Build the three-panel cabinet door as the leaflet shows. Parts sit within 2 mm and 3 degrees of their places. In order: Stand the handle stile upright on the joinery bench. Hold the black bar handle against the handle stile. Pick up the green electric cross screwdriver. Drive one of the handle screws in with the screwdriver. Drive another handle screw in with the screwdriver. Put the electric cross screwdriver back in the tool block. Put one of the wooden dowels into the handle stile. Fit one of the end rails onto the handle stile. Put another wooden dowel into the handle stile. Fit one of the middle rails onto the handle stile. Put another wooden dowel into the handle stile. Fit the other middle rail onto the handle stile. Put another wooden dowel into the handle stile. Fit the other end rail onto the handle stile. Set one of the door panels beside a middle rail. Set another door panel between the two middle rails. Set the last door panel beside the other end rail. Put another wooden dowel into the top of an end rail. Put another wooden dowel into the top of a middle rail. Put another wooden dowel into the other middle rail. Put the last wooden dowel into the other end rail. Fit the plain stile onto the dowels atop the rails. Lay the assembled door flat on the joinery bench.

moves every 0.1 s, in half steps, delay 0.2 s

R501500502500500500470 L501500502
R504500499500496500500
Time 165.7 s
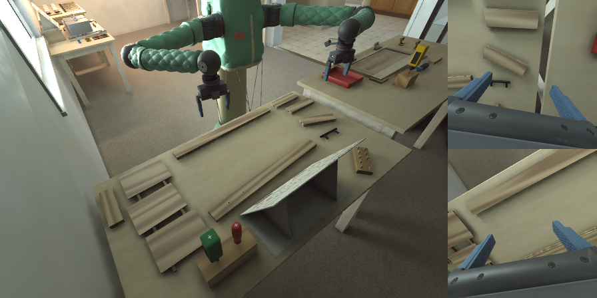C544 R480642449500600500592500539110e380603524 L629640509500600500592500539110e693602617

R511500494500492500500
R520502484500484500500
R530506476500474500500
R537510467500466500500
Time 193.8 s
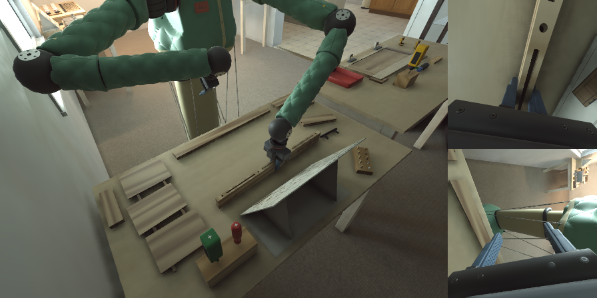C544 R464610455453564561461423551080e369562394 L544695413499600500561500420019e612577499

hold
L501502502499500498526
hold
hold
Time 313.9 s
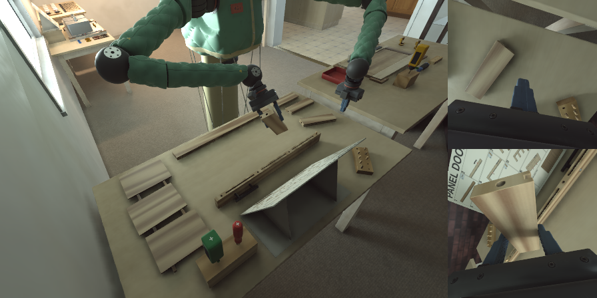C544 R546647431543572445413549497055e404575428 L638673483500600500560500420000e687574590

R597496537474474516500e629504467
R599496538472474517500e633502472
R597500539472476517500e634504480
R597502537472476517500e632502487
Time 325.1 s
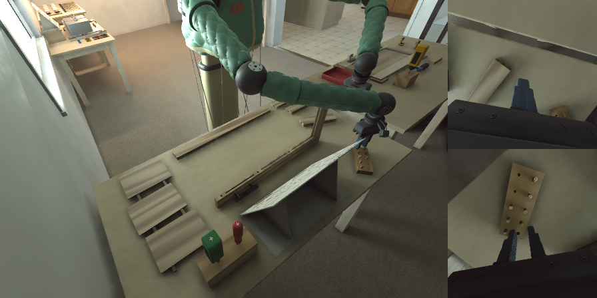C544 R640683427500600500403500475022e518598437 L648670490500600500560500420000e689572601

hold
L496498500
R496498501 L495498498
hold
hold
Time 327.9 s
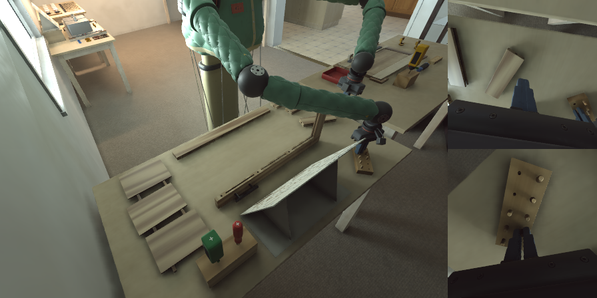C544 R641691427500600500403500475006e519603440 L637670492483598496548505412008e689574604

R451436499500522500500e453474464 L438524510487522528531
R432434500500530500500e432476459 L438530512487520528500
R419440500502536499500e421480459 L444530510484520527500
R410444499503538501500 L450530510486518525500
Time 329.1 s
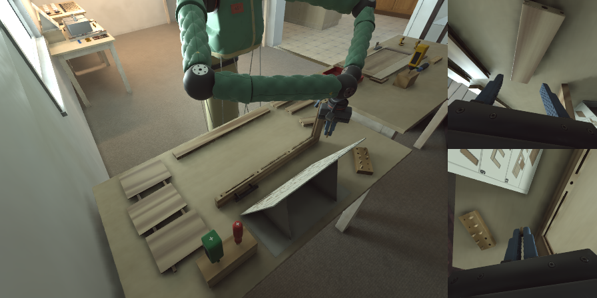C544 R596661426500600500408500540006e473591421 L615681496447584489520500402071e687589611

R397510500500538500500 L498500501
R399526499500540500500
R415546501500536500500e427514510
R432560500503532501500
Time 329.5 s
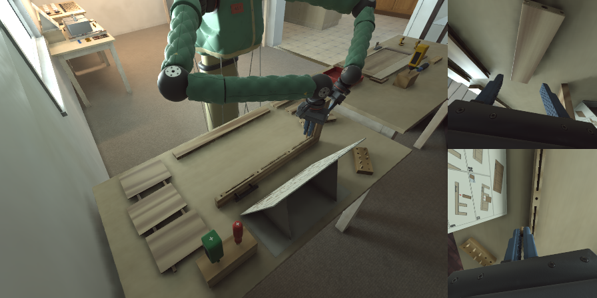C544 R575661426500600500423500564006e452590420 L615681496447584489520500402071e687589611

R451566501501526502500
R472558500500518500500
R486544503
R494528502
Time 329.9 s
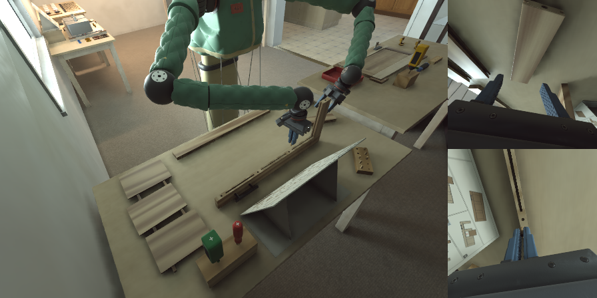C544 R562672426499600500438499579006e439594422 L615681496447584489520500402071e687589611

R498512501
hold
hold
hold
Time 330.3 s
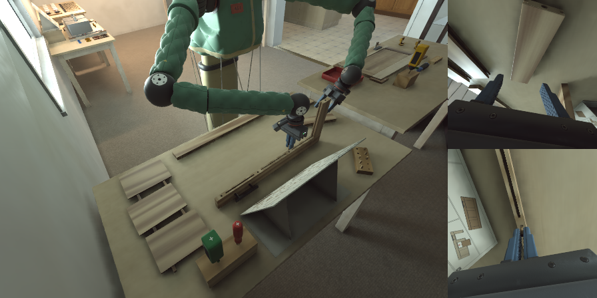C544 R561677426500600500440500580006e438597423 L614681496447584489520500402071e687589611

hold
R501502502
L501502502
R501500502
hold
L498500501500502500500
hold
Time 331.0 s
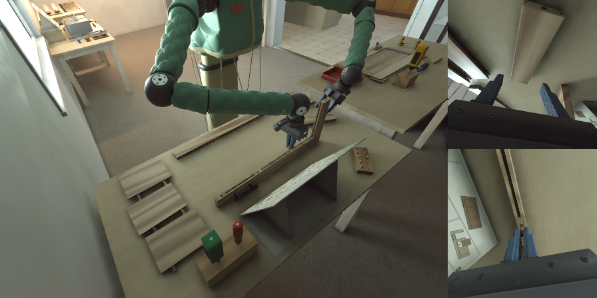C544 R561677426500600500440500580006e438597423 L615681496447584489520500402071e687589611

R499502503
R501506502
R501508502
R500512500
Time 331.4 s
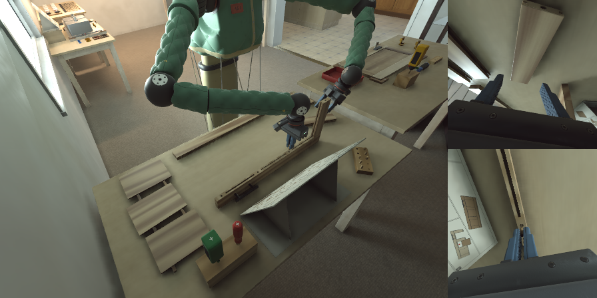C544 R561677426500600500440500580006e438597423 L615681496447584490519500402071e687589611

R500514500
R498516501
R499516503
R499514503
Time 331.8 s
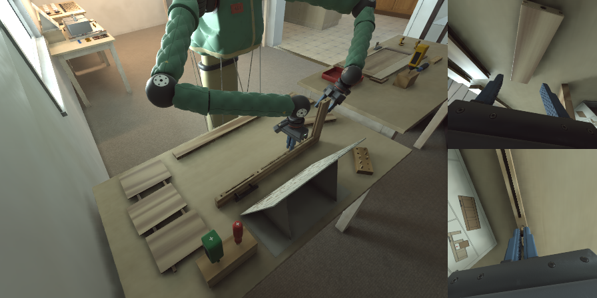C544 R562679426500600500440499580006e439598424 L615681496447584490519500402071e687589611

R499510503
R499510503
R499510503
hold
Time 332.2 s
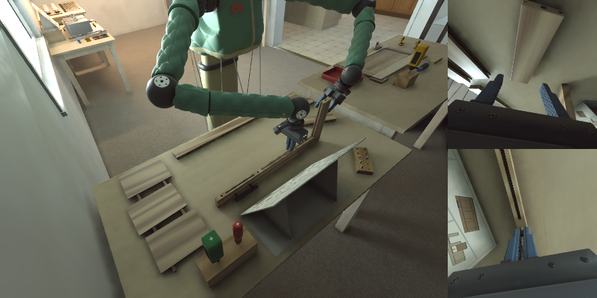C544 R562681426500600500440500580006e439599424 L615681496447584490519500402071e687589611

hold
R498500501
hold
L499500503
hold
R499500503500500500511
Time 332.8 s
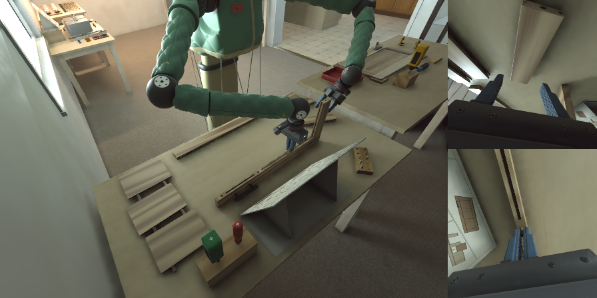C544 R562681426500600501440499580006e439599424 L615681496447584490519500402071e687589611

hold
hold
hold
hold
hold
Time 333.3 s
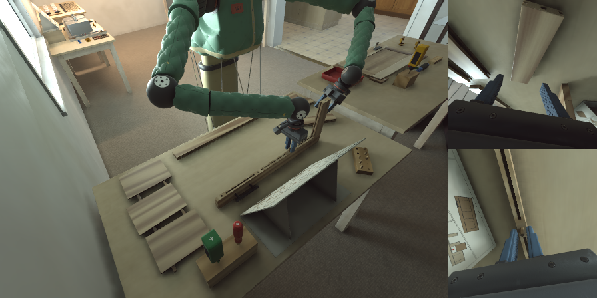C544 R562681426500600501440499580017e439599424 L615681496447584490519500402071e687589611

hold
R498498501
R499494503
R499484503
R498480501
R498480501
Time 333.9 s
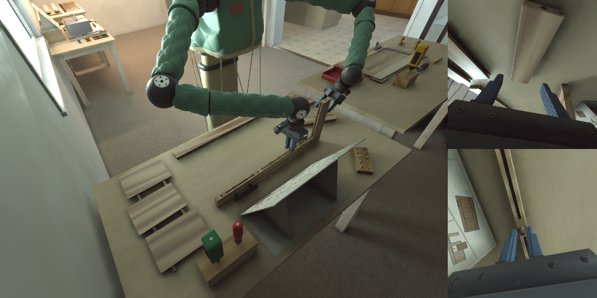C544 R562680426500600501440499580017e439599424 L615681496447584490519500402071e687589611

R498486501
hold
hold
hold
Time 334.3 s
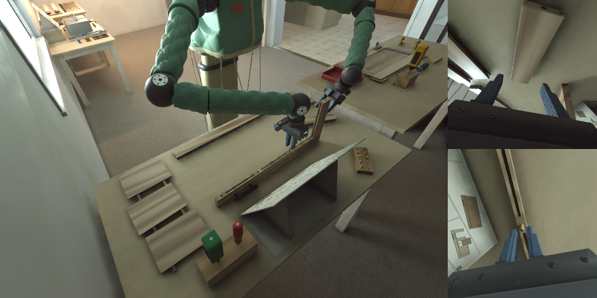C544 R562677426500600501440499580017e438598423 L615681496447584490519500402071e687589611

R501500502500500500483
hold
hold
hold
R498502501
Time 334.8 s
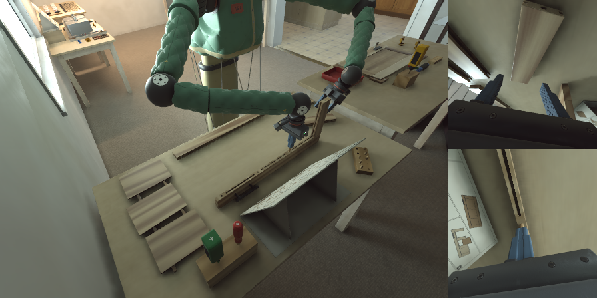C544 R562677426500600501440499580000e439598423 L615681496447584490519500402071e687589611

R498506501
R498514501
R498520501
R499524503
R497530503
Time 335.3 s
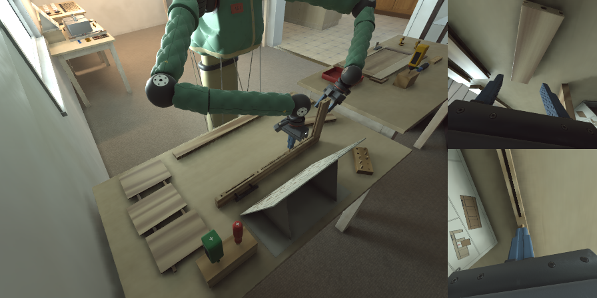C544 R562678426500600501440499580000e439598424 L615681496447584490519500402071e687589611

R497534503
R497534503
R497532503
hold
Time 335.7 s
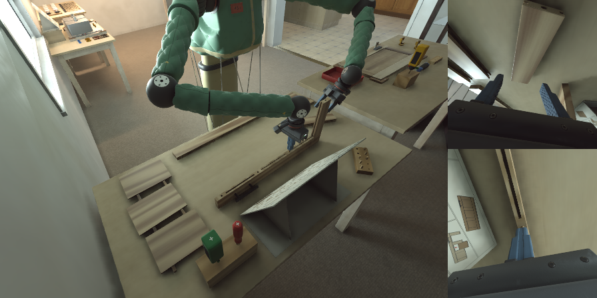C544 R562680426500600500440499580000e439599424 L615681496447584489519500402071e687589611

hold
R498520501 L498508501
R499508503 L498518501
R497488503499500498500 L498534501
R497468503 L497546499
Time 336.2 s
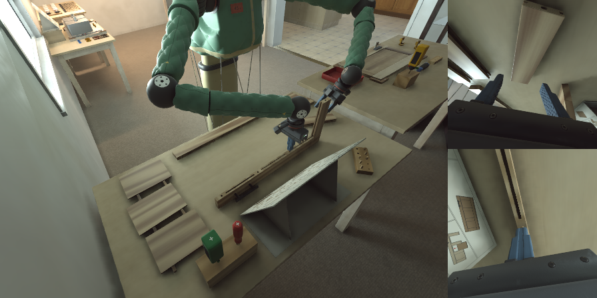C544 R562680426499600501440499580000e439600424 L615681496447584489519500402071e687589611

R498458501 L498552501
R499466503e502480493 L498548501
R499482503 L498540501
L498528501e495510487
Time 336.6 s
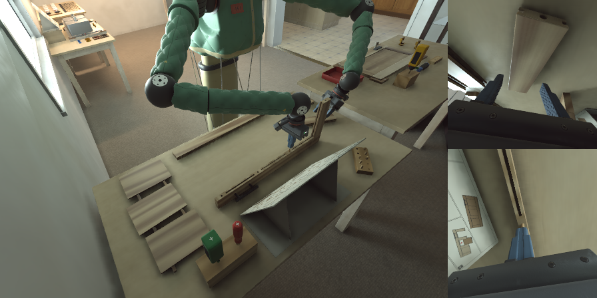C544 R562675425500600500440500580000e438598424 L615690496447584490519500402071e686594609

L498514501500500500500
hold
hold
hold
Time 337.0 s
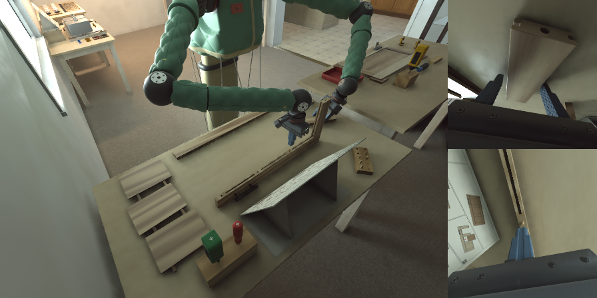C544 R562673426500600500440500580000e438596423 L614696496446584490519500402071e685596608

R492496490 L500502500500500500460
R485488476 L500502500500500500460
R473480450 L498500501500500500460
R464476432 L499498503500500500460
R454476417 L499490503500500500490
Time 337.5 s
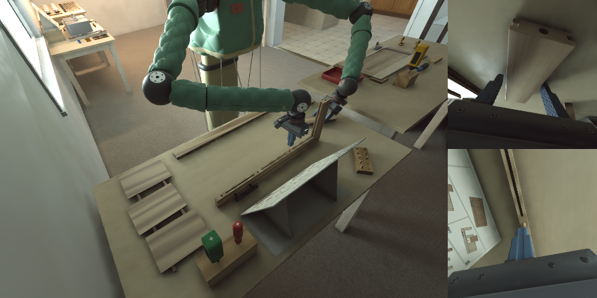C544 R561672423500600500440500580000e436595423 L615696496446584490519500402064e684596608

R451482409 L498478501500500500490
R450492405 L497456499497500497490
R450502405e483486500 L497436499493502494500
R452512411e487490500 L495418493490506489500
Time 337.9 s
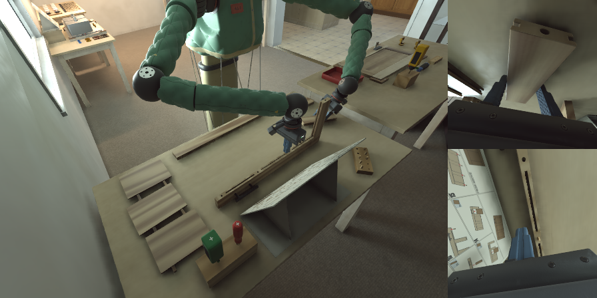C544 R552667407500600501440500580000e429591423 L614694496446584490519500402055e685595608

R458516420e492494501 L493408488486512484500
R468518442 L491404482481514477500
R479514461 L489400481477516472500e512448491
R489508483 L485400478476516470500e511446483
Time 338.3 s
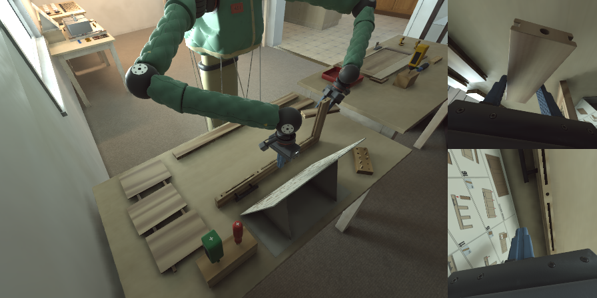C544 R543669388500600501440499580000e425588423 L614678494452587486515492401055e687587610

L484400474477516472500e506452476
L480400469479516472500e505452468
L477406466481516471500
L473406461480518469500
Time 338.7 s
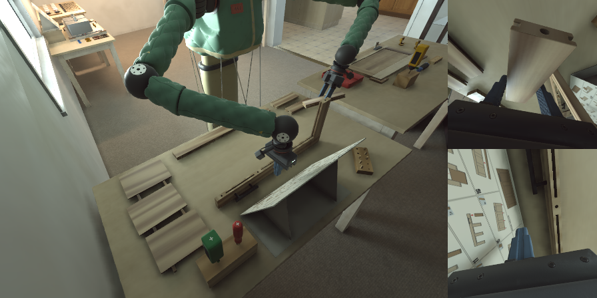C544 R540670383500600501440500580000e424588424 L611658489468592476500474403055e690576608

L470410458480518469500
L466416453482516468500
L460422449484516468500e484454410
L454430440483516466500e480452401
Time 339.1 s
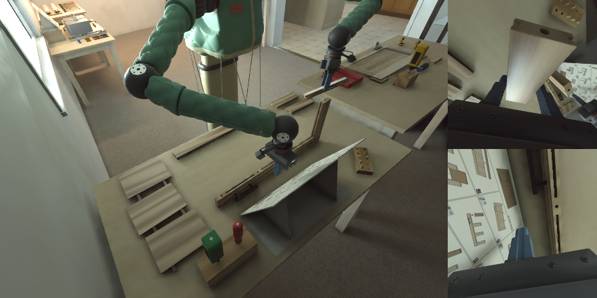C544 R540670383500600500440500580000e424588424 L606638481485593465482463409055e690567599

L448438434483516466500
L445458431486516467500
L439470422487516464500
L437494423489514464500
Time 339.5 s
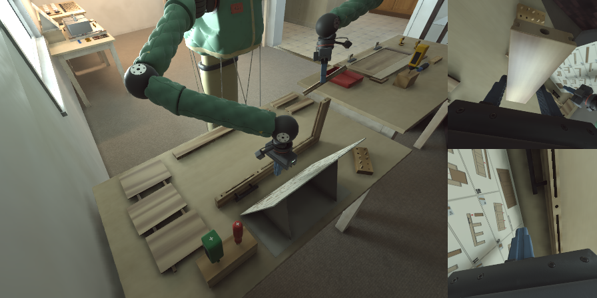C544 R540671383500600500440500580000e424588424 L597624469502590456463460416055e686558580

L437510421489514464500
Re508504499 L441528426489514466500e433496382
Re506504500 L445542431489514466500e427502390
L449552436491514463500
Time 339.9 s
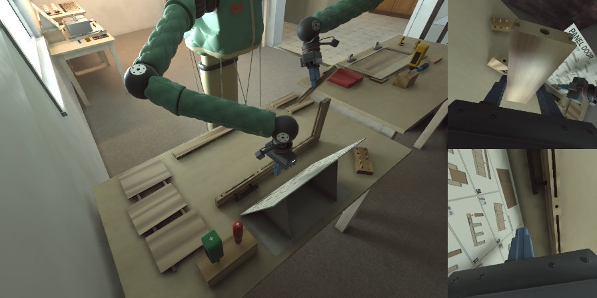C544 R540671383500600500440500580000e424588424 L585621452519583448444465425055e675554554

L452560439492514462500
L455568442492512462500
L456574446492512462500
L459576451492510462500
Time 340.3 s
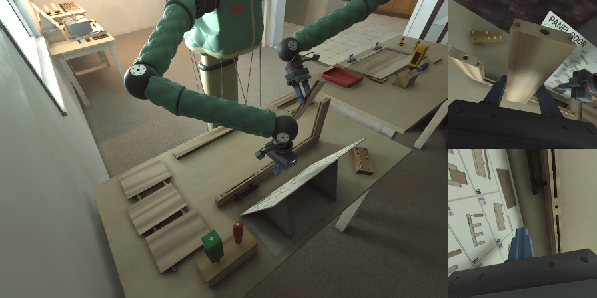C544 R540671383500600500440500580000e424588424 L574630438534573440430477433055e659555532

L465574457494508466500
L474568469497506475500e429530445
L484562480498504484500
L493544492499502492500
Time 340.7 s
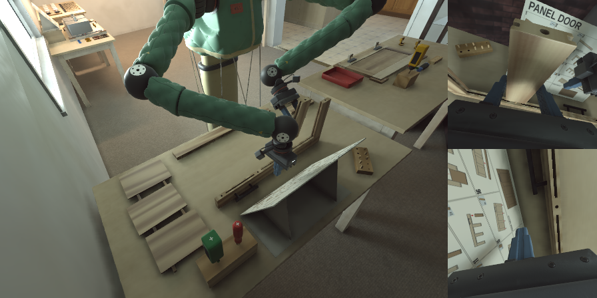C544 R540671383500600500440500580000e424588424 L565645426547559434421494439055e641561515

L501528502
hold
L501506504
hold
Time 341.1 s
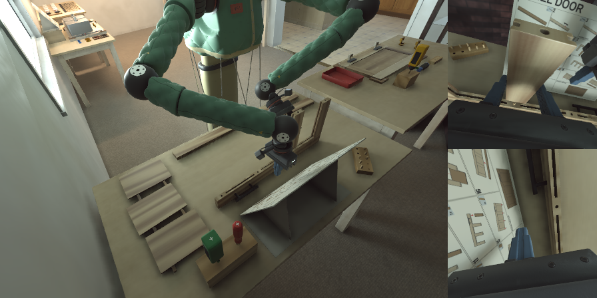C544 R540671383500600500440500580000e424588424 L563655423550555433420500440055e635566510

hold
hold
hold
R501500504 L501498504
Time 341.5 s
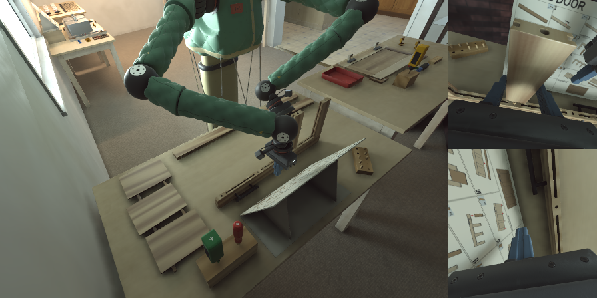C544 R540671383500600500440500580000e424588424 L563656423550555433420500440055e634566510

L502498506
R501500504
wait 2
L498500505499500498500
L496502508
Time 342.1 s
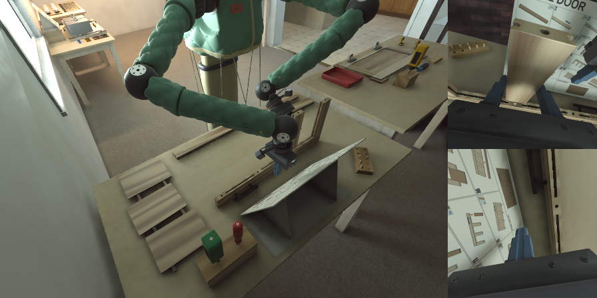C544 R540671383500600500440500580000e424589424 L563655424550555433420500440055e635566510

L495504510
L495506510497500499500
L495510508
L498512505
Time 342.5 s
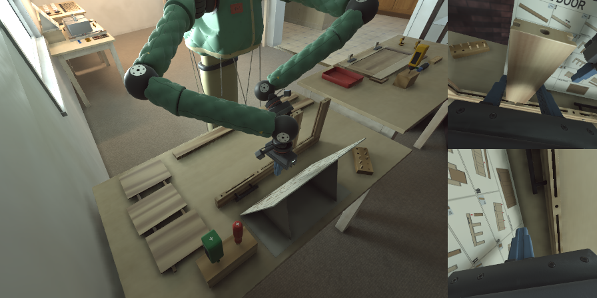C544 R540671383500600500440500580000e424589424 L562656425550555433420500440055e634566510

L500514504
L501514504
L501512502
L501508502
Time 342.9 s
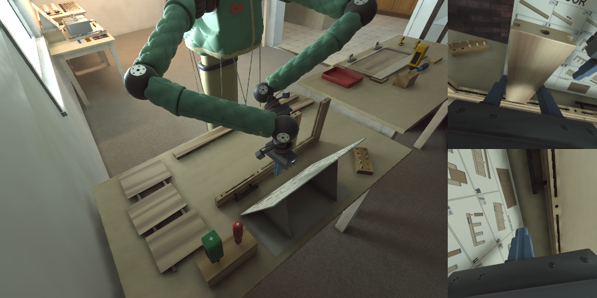C544 R540671383500600500440500580000e424588424 L562659425550554432420500440055e634568510

hold
hold
hold
L501506504
L501510504
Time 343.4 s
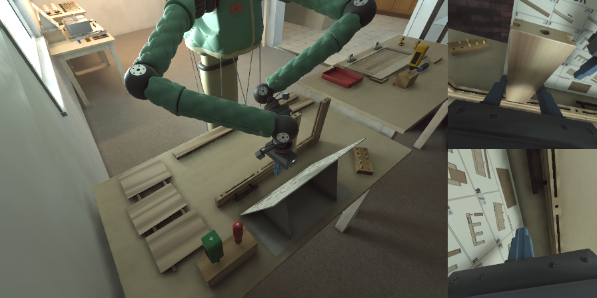C544 R540671383500600500440500580000e424589424 L562660425550554432420500440055e633569510

L501516504
L501520502
L501524502
L501528502
R501500502 L501528504
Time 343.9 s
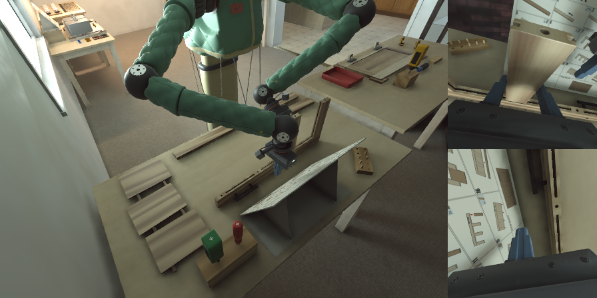C544 R540670383500600500440500580000e424589424 L562661425550553432420500440055e633570510

L501526504
hold
hold
L501520504
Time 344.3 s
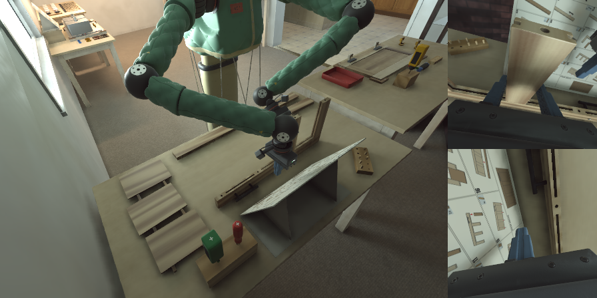C544 R540670383500600500440500580000e424589424 L562662425551552431420500440055e632571509

L501518504
L500512504
L500508504
L500504504
L500502504
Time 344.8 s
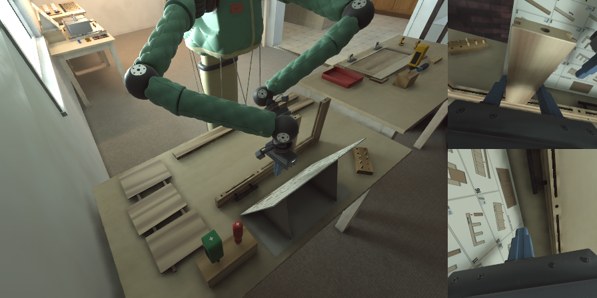C544 R540671383500600500440500580000e424589424 L562662425551552431420500440055e632571509

hold
hold
hold
R512492508498498505522 L498502507503500503516
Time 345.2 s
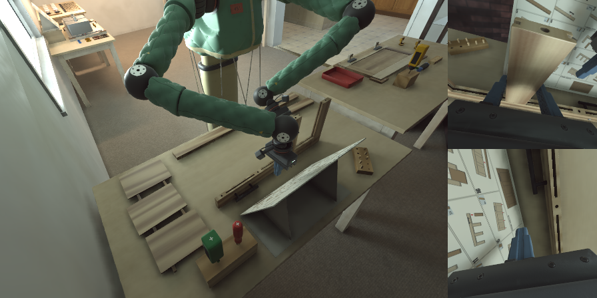C544 R540671383500600500440500580000e424589424 L562662425551553432420500440055e633571509

R527484516496496512500
R553472527494494519500 L494496513
R570466540494492525500e602486477 L489486521
R585462552493490528500 L478474534500500500500e496486495
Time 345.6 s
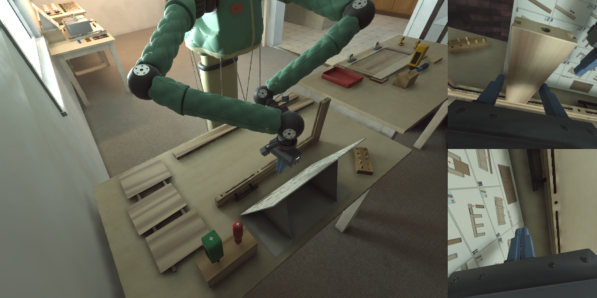C544 R544668385495600499439498579011e427588423 L562662425550553432420500440071e633571510

R588466559493488528500 L472464545e496484495
R590476565496488525500 L470456558497500499500e501478497
R591484569497488520500 L482450566
R592494570499490515500 L508448574
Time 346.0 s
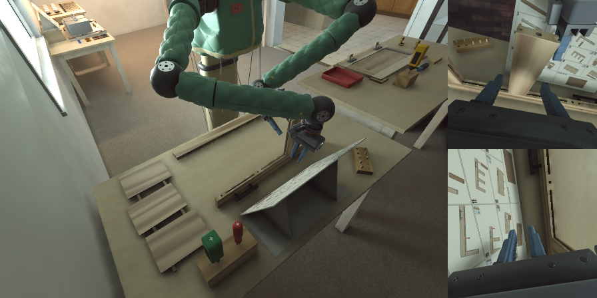C544 R560661395477597493434489575022e448585419 L557656433550554432420500441071e633569509

R594500570500490511500 L535448577
R596510565502490506500 L558454577
R601518559503488503500e608514522 L572458574
R603526547504488499500e603516526 L583468569
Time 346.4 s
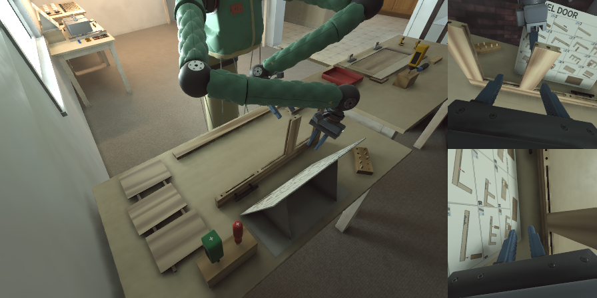C544 R580660408467594491430483569022e471586419 L560645447550553432420500441071e639562513

R609532541506488493500e603520530 L589474567
R610540527507490489500 L586488566
R613542516506490483500 L580494562
R611546506507488478500 L559502549e549482559
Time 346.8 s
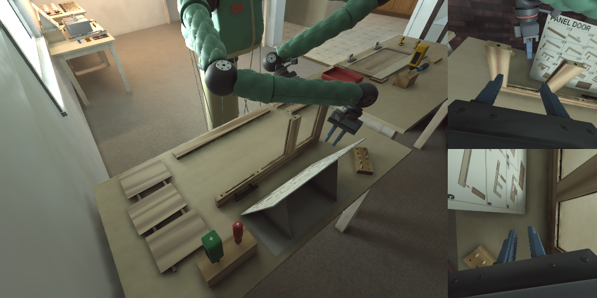C544 R601666417470595492425481563022e492590424 L577639461550553432420499441071e654554526

R610548502508488476500 L537504531
R607550501509488471500 L516504515
R598548504509490471500
R572538505506492475500
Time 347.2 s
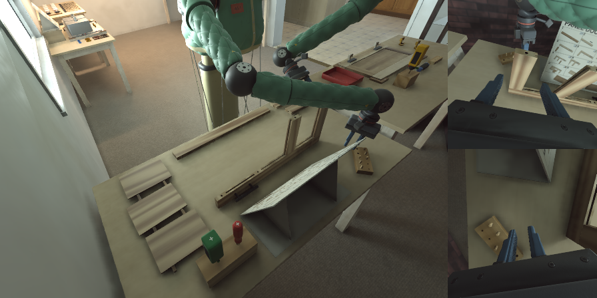C544 R625675419484599496418489556022e508596432 L588639470550553431420499441071e665550539

R549526505504496482500e527516522
R522512501500498489500
hold
hold
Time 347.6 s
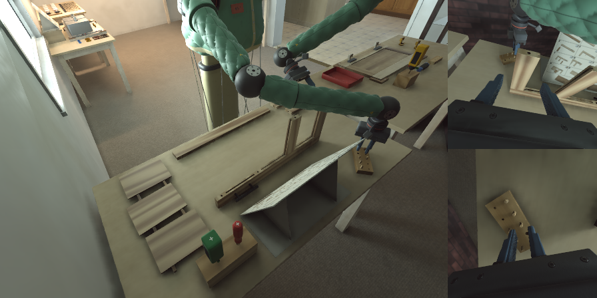C544 R639682420499600500414499552022e517601438 L588639470550553432420500440071e665550540

hold
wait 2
R496500501 L496500501
R496500500 L496502500
L496502500
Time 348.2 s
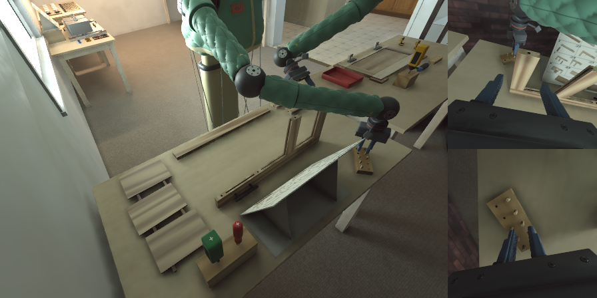C544 R639682420500600500414500551022e517601438 L588639470550553432420500440071e665550540

hold
hold
R498506501
R498512501
